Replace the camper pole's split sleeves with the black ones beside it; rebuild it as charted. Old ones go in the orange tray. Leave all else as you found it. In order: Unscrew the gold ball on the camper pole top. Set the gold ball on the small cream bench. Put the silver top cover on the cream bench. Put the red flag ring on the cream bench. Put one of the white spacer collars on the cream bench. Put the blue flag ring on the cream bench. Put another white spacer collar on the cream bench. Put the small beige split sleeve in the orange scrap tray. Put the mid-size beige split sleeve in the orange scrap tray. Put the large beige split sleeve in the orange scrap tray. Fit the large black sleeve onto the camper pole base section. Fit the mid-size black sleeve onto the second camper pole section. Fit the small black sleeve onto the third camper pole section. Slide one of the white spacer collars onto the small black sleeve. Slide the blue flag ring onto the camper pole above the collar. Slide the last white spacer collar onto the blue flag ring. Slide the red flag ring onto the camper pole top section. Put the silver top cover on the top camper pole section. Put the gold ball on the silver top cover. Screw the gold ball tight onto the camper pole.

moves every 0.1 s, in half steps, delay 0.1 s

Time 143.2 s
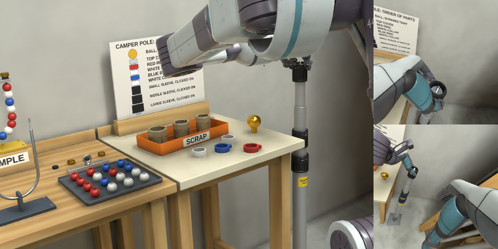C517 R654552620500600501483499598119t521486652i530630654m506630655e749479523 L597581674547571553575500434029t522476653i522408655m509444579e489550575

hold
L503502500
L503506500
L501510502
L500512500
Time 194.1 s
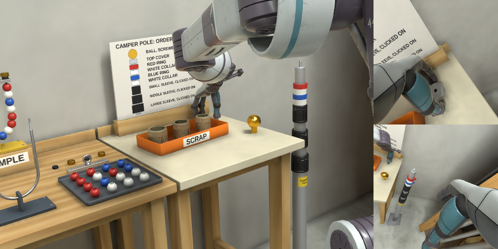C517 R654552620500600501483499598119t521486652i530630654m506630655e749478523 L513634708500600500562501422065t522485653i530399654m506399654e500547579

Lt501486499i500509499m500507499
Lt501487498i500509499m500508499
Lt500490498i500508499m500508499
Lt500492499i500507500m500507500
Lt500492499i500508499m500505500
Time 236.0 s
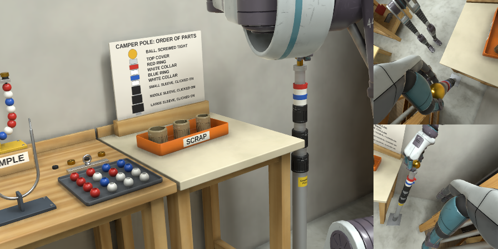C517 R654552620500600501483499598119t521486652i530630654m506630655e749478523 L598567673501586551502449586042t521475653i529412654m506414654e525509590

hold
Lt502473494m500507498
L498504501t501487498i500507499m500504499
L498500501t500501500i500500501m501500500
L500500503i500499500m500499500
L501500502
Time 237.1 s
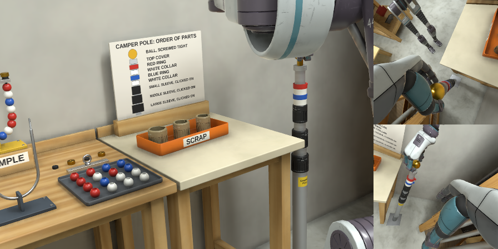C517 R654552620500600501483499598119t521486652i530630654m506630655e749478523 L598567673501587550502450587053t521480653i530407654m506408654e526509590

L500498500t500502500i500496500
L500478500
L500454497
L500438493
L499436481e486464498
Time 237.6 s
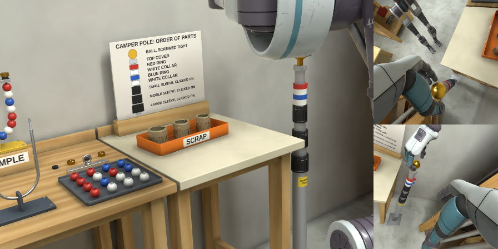C517 R654552620500600501483499598119t521486652i530630654m506630655e749478523 L598560673501587550502450587063t521484653i530400654m506401654e526507590

L498448452e459470494
L496464425e438482492
L495476409e432492489
L495484406e439498489
L498490423e454500490
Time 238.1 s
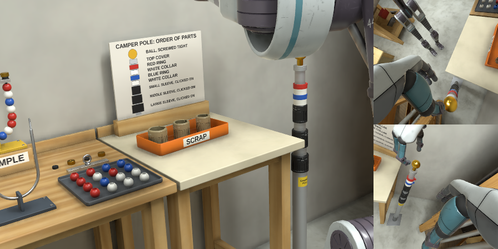C517 R654552620500600501483499598119t521486652i530630654m506630655e749479523 L597549655501586551502449586063t521484653i530401654m506400654e514500588

L499494447e471500493
L499500474
L500502493
hold
hold
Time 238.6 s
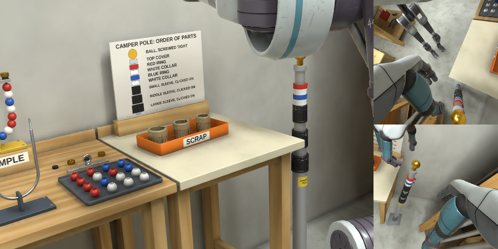C517 R654552620500600501483499598119t521486652i530630654m506630655e749478523 L597548645501586550502450586063t521484653i530401654m506400654e507500587

hold
hold
hold
hold
hold
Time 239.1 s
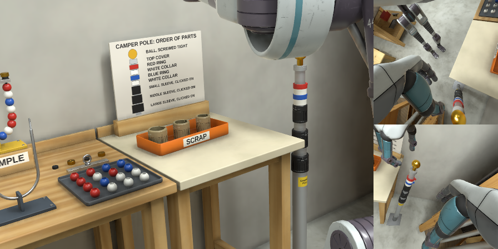C517 R654552620500600501483499598119t521486652i530630654m506630655e749478523 L597548645501587550502450587063t521484653i530401654m506400654e507500587

hold
hold
hold
hold
hold
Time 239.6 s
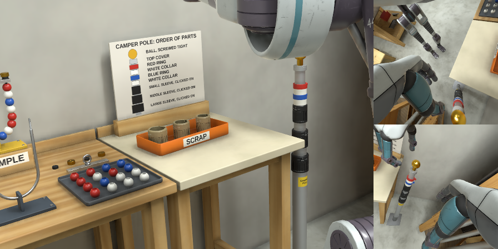C517 R654552620500600501483499598119t521486652i530630654m506630655e749478523 L597548645501587550502450587063t521484653i530401654m506400654e507500587

done
